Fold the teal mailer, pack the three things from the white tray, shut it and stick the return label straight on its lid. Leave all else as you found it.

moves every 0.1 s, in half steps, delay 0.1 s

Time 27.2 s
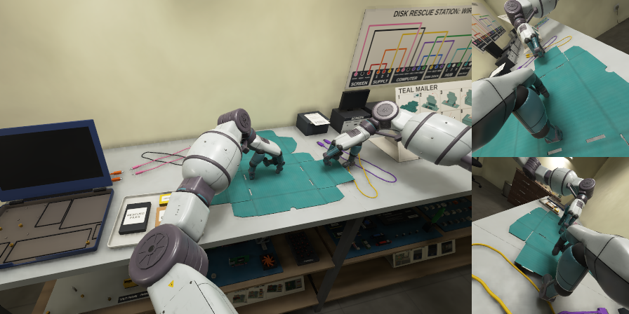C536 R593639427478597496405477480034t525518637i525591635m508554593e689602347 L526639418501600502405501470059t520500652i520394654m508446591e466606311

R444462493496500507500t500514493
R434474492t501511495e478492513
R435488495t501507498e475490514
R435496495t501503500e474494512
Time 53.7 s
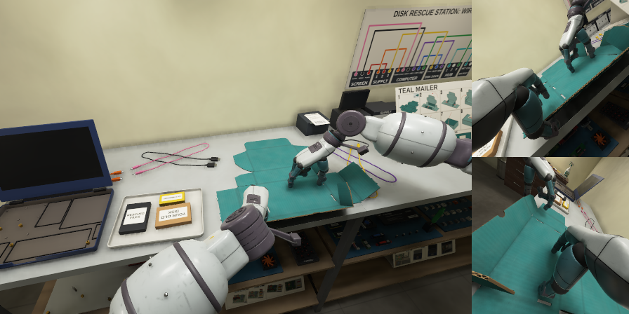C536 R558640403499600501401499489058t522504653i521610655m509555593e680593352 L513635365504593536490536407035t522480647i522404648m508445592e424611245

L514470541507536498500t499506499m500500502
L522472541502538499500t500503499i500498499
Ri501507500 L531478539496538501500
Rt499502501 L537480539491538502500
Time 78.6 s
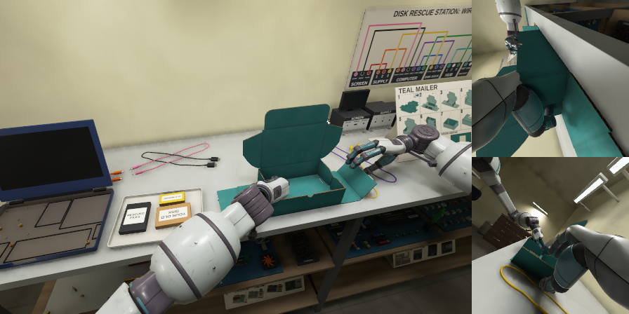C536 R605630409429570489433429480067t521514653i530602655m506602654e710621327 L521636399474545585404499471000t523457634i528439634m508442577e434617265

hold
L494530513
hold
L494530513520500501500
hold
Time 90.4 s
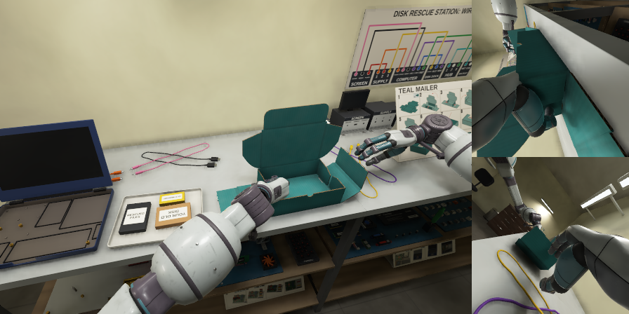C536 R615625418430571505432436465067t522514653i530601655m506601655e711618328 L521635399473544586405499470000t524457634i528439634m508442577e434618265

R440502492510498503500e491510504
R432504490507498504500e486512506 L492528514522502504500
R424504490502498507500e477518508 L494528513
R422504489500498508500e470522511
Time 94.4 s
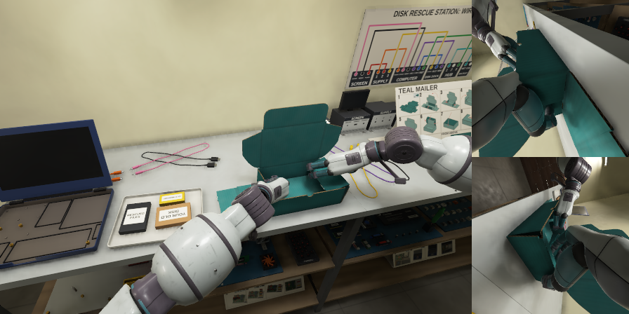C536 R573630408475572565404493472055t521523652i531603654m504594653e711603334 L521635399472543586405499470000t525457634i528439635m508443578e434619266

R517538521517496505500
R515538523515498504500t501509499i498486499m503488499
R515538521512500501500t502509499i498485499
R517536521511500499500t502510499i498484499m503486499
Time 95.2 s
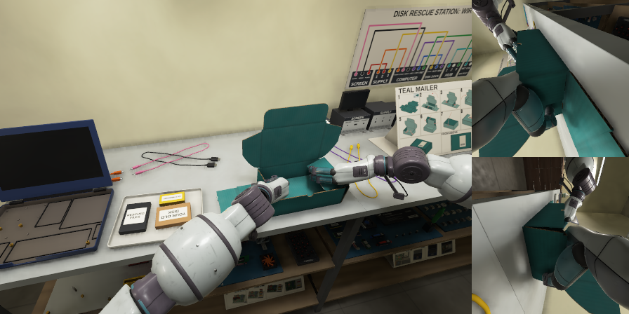C536 R575632408464552578407489464051t521528652i530604654m503596655e718607326 L521635399472543586405499470000t525457634i528439635m508443578e434619266

R520550524500504492500t502513498
R520552524499508489500t503514497i500478498
R520556524497510487500t503514497m504482496
R520558526498512485500t504515497i500477498
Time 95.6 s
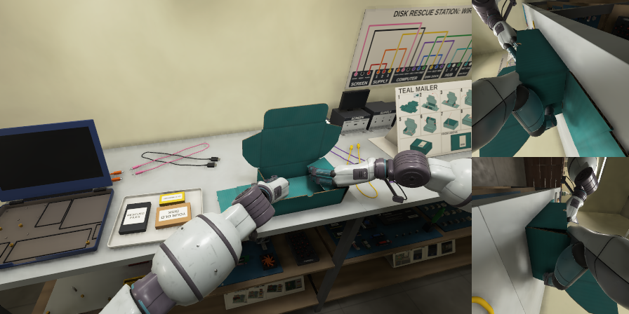C536 R575633408465549580407490466050t519530652i529604654m502597655e719609325 L521635399472543586405498469000t525456634i528438635m508443578e434619266

R520560526497512482500i500477498
R518562526495514480500t504516496m505480497
R515564527495518480500t504517496i501477498
R515566527496520478500t504518496m506479497
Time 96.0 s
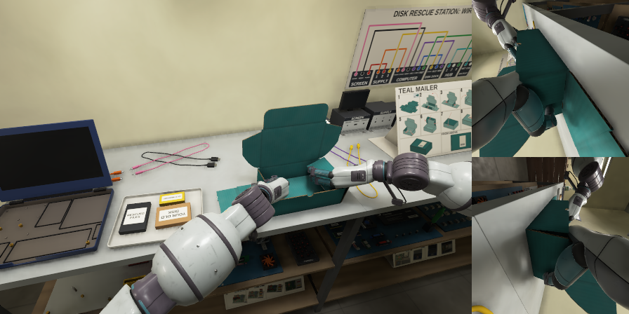C536 R575633407471549582405493471048t519530652i529600654m500598654e718612324 L521635399472543586405498469000t525456634i528438635m508443578e434619266

R517566529494520478500t504519495i500479498
R517564529491516479500t504520495m507478497
Ri499480498
Rt504520494i499479497m507476496
hold
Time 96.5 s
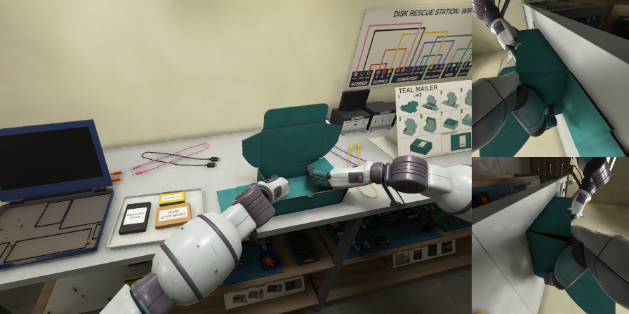C536 R575633407476548584403495476047t519531652i530597654m498600654e716616325 L521635399472543586405498470000t525456634i528438635m508443578e434619266

R517562529t504515496i500485498m504485498
R515554529482512481500t501505499i500495500m503494500
R513542526472510480500t501500500i500501500m501500500 L496526515
R510528524464506482500t501498501i500500501m502500501
R507514521456500486500i500499500m503498501 L496524515
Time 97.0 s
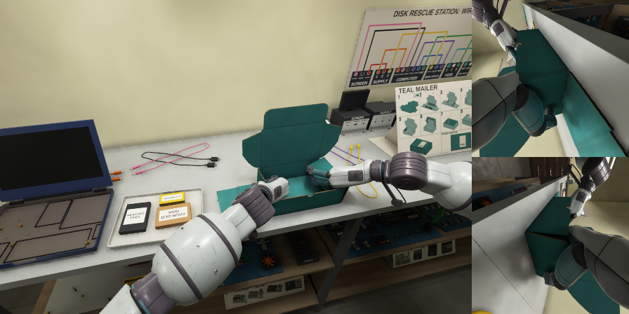C536 R575634407478555581403496477049t518532651i530600653m494603653e715614326 L521635399472543586405498470000t525456634i528438635m508443578e434619266

R504500516453496489500t500498500m505496501 L494522515
R501484513455496492500t500497500i499498500m503497501
R498478508454496494500t500490501i499501501m505501501
R496472505455494496500t501487501m508501501e466470534 L494522515
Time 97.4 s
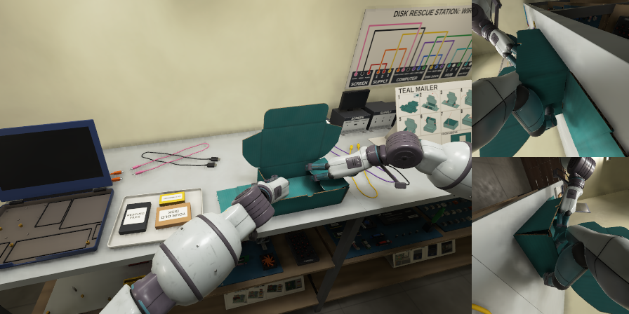C536 R575633408479575562403493475055t519529652i531604653m496606654e711607332 L521635400472543586405499470000t525457634i528439635m508443578e434619265

R495470503457492499500t502488501i499501501m508502501e464472532
R493468502457492499500m509501500
R497468503458492501500t501497500i499500500m506500500
R501466502461492508500t501499500i500498500m501499500
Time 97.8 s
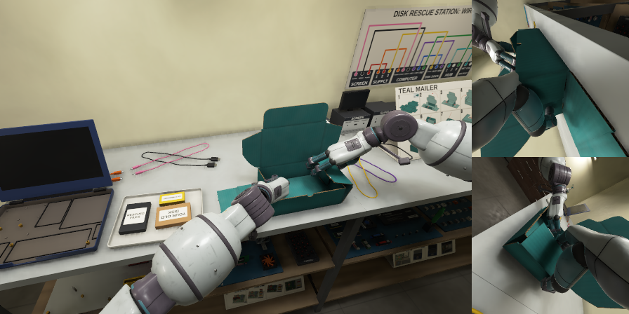C536 R575627407478590537404487473071t521515653i530606655m505607655e704602338 L521635400473542586404499470000t525457634i528439635m508443578e434619265

R512464503466492518500i500497500m498498500
R518460503472492528500m498497500
R524460504475494531500i500497500m499497500
R524462504477494531500m500497500
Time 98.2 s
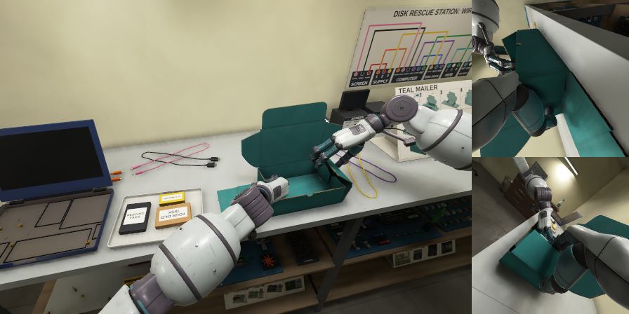C536 R576619405466593513409470473071t522513653i530604655m506605655e701604340 L521635400473542587404500471000t525457634i528439635m508443578e434618265

R526464505476494533500t500501500
R533470509476492533500m500498500e508530486
R559488518478494533500e517534478
R586506528483496533500e523540469
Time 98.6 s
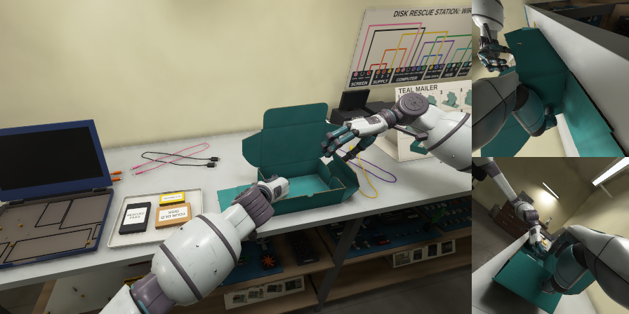C536 R582610405445584497419446475068t522514653i530602655m506602655e702609337 L521635400473542586404499470000t525457634i528439635m508443578e434619265

R602520536494498523500e527532468
R605528541506498514500e528514474
R600536542517500505500
R590546541520500501500
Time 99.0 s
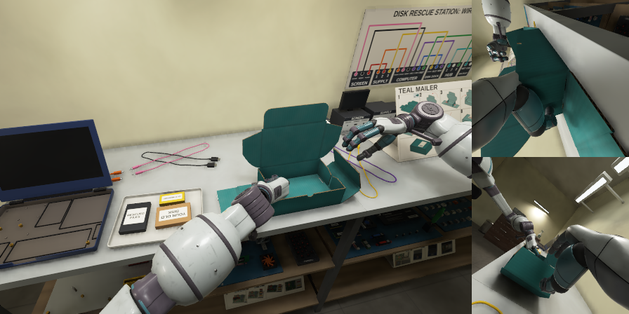C536 R601611410432573492430432476067t522514653i530602655m506602655e708615332 L521635400473542586404499470000t525457634i528439635m508443578e434619265

R565558536520500501500
R538564529520500501500
R514548516515500500500e502512492
R504522509e505500497
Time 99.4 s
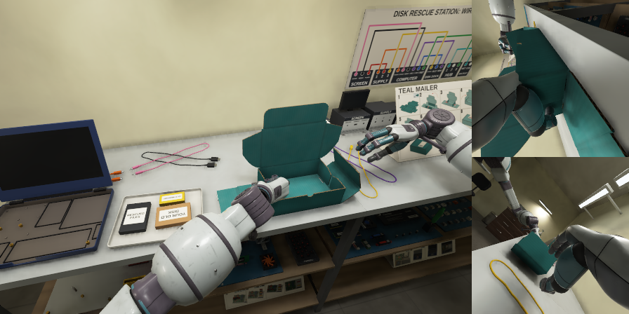C536 R615621417430571503432435466067t522514653i530602655m506602655e710618328 L521635400473542586404499470000t525457634i528439635m508443578e434619265

hold
hold
R482504499500500500500 L492522514
R464506496504500501500 L492520514
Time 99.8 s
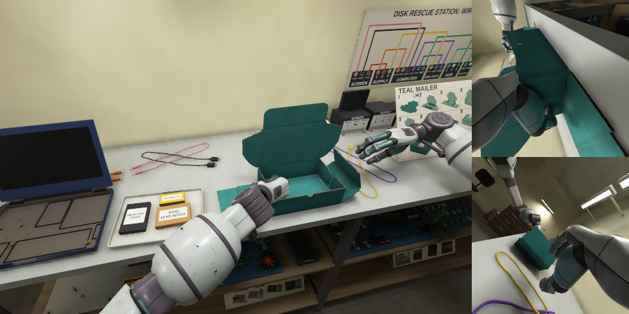C536 R615623418430571505432436465067t522514653i530602655m506602655e711618328 L521635400473542586404499470000t525457634i528439635m508443578e434619265

R446508492506500502500
R440506492506502502500
R437506489505500504500e489512501
R435506488505500505500e484512504
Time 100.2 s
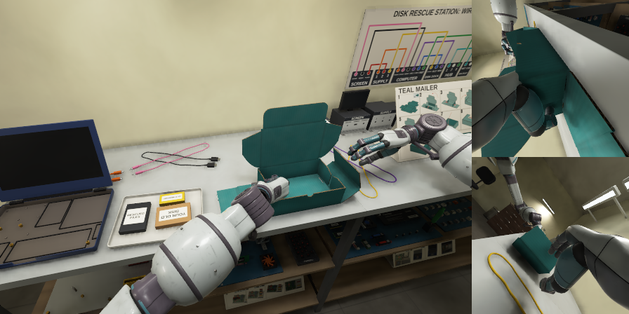C536 R606624416430571508432437463067t522514653i530602655m506602655e708621328 L521635400473542587405499470000t525457634i528439635m508443578e434619265

R432506490502498507500e477518508 L492520512
R430508489499496510500e468524510
R432510490497496510500
R437510489498498508500
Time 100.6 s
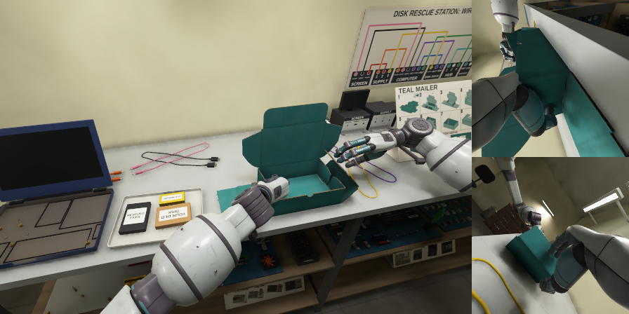C536 R593624413426567508436434461067t522514653i530601655m506602655e704624330 L521635400473542587405499470000t525457634i528439635m508443578e434619265

R444508487
R447502488500500500500
R455496492502502494500e493490511
R460494495503504490500
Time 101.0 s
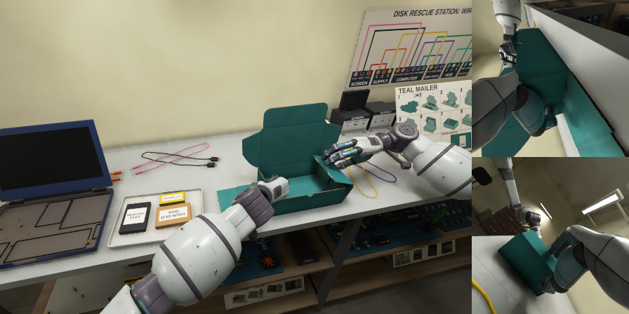C536 R581624410424565507438432460067t522514653i530601655m506602655e699628331 L521635400473542587405499470000t525457634i528439635m508443578e434619265

R469494498503504490500
R473498499502504492500 L494520513
R484502500t500502500
Rt500503500i501500500
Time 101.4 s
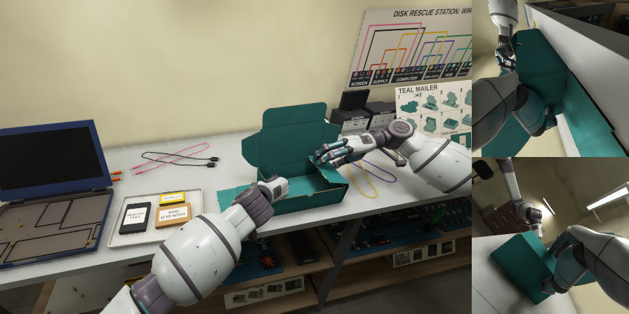C536 R574623409429569510433437461069t521512653i530602655m506602655e698625334 L521635400473542587405499470000t525457634i528439635m508443578e434619265

Rt500504500i501499500
hold
Rt500502500i500500499m500498500
R496506505501500498500t500501500m500494500
R496506505499500496500i499500500m500491500
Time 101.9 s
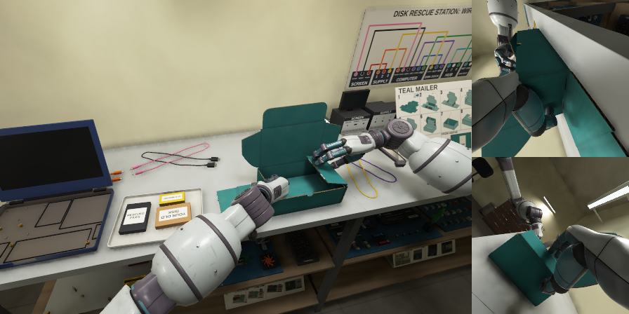C536 R574623408429570511433437461070t521512653i530603655m506601655e698625334 L521635400473542587405499470000t525457634i528439635m508443578e434619265

R498506506499500496500m500494500
R500508506501502496500m500494500
R500510506501502496500t500507500i500495500m500499499
R500510506502502494500m500499499
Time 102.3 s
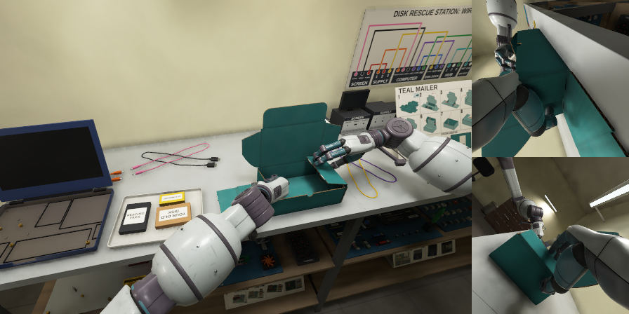C536 R574623409431572511431439461065t522512653i529603654m506593655e698624334 L521635400472542586405499470000t525457634i528439635m508443578e434619265

R500508508t500507500i500495500m500499499
R500508508501500496500t500507500i500494500m500498500
R500510506499500496500t500508500i500493500
R500510506499502496500t500509500i500493500m500498500
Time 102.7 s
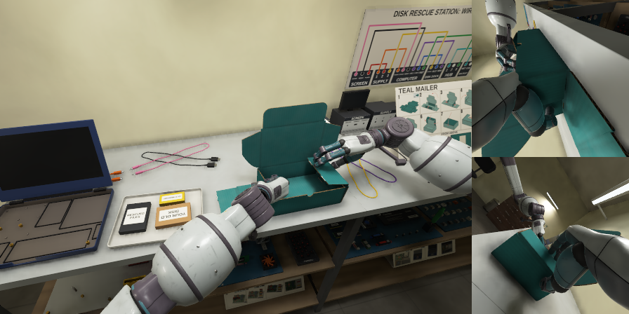C536 R575624409433573513428442461060t522515653i530601655m506591654e699623334 L521635400472542586405499470000t525457634i528439635m508442578e434619265

Rt500510499i500492499m500497499
R498506506501500498500t501510499i500491499m500497500
Rt501511499i500490499m500497500
Rt501512499i499490499
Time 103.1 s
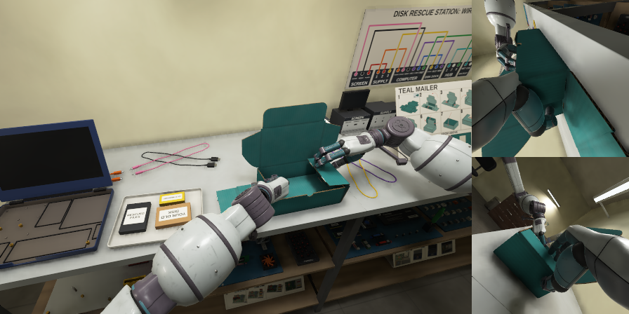C536 R575625410436575513427444462056t521518653i530600655m506589654e699622334 L521635400472542586405499470000t526457634i528439635m508442578e434619265

hold
R495504503t502514499i499489499
Rt502515499m500498500
R498506506t503516498i499488498
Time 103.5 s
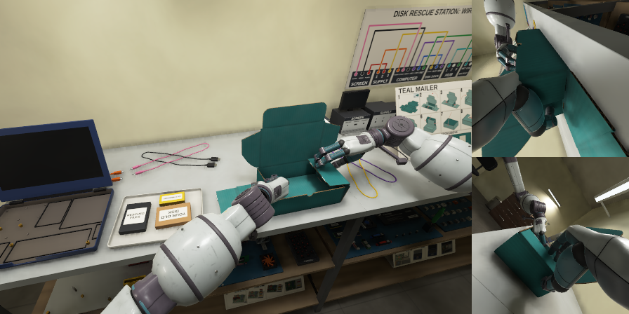C536 R575625410436576514426444462055t521518653i530599655m506587654e699622335 L521635400472542586405499469000t526457634i528439635m508442578e434619265

R503508511501500498500t503517498m500498499
R505510514501500496500
Rt503518497i500487498m500498499
R498504508498500499500t502520497i500484498m500495500
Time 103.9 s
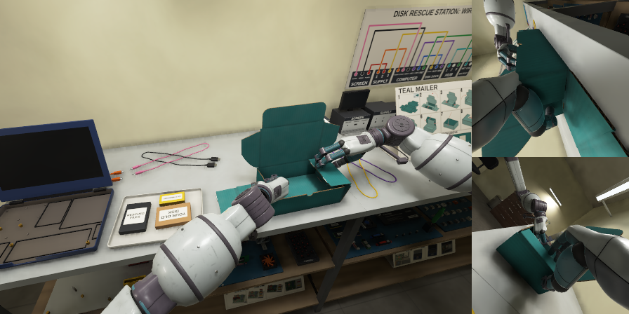C536 R576626411437577515425446461051t522520653i530598654m506586653e699621335 L521635400472542586405499469000t526457634i528439635m508442578e434619265

R496504505
Rt502521497i499483498
Rt500503501i499495500m500494502
Rt502516501i500491501m500492502
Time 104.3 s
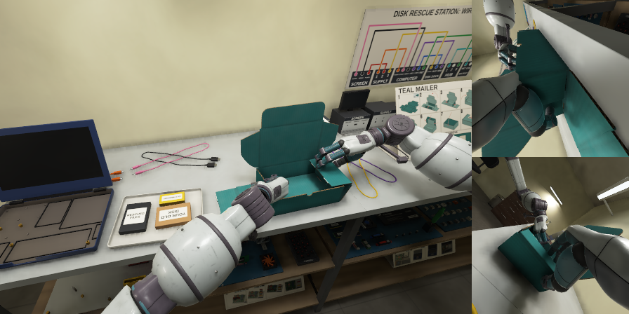C536 R577626411438577515424447462048t521521653i530596655m506584653e699621335 L520635400472542586405499469000t526457634i528439634m508442578e434619265

Ri500492501m500492501
Rt501513500i500491500m501492499
Rt500510499i500490499m501493497
Rt500509499i500486497m501496496
